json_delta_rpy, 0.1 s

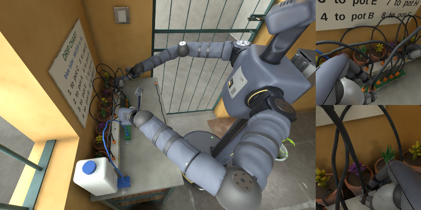R 779 -51 88, 20 62 -76, 95 -30 1, 0, tips 17 38 124, 17 54 126, 6 44 69, -10 40 61, -21 39 55. L 602 166 209, -5 -74 -67, -98 -9 18, 1, tips 14 -35 124, 16 -59 126, 7 -45 63, -11 -43 55, -22 -42 51. Base. Camera 445 585 751, 5 -66 -75, -99 -14 6

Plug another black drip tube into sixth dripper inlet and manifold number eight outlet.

{"right": {"position": {"x": -0.3, "y": -0.3, "z": -4.4}, "middle": {"middle_x": 0.0, "middle_y": 0.0, "middle_z": -1.0}, "ring": {"ring_x": 0.1, "ring_y": 0.5, "ring_z": -1.3}, "little": {"little_x": -0.4, "little_y": -0.2, "little_z": -1.1}}, "left": {"grip": 0.00}}
